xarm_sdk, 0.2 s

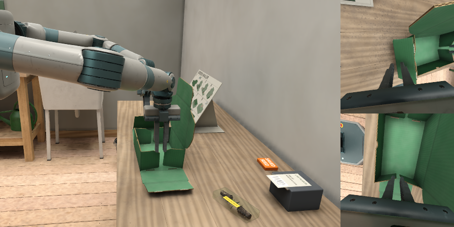R 665 -154 84, 1 0 -100, 100 0 1, 19. L 650 162 91, 1 -34 -94, 2 -94 34, 23. Base. Camera 483 -1150 542, 20 93 -30, 98 -19 5
right.set_servo_cartesian([665.0, -154.0, 84.0, 179.6, -0.2, 90.3])
right.set_gripper_position(125)
left.set_servo_cartesian([650.0, 162.3, 91.1, 160.0, -0.1, 1.2])
left.set_gripper_position(155)
base.move(0.0, 0.0, 0.0)

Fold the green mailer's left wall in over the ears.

right.set_servo_cartesian([664.1, -156.9, 73.0, 180.1, 0.0, 90.2])
right.set_gripper_position(135)
left.set_servo_cartesian([652.3, 130.0, 98.0, 160.1, 0.0, 0.7])
left.set_gripper_position(241)
base.move(0.1, 0.0, 0.0)
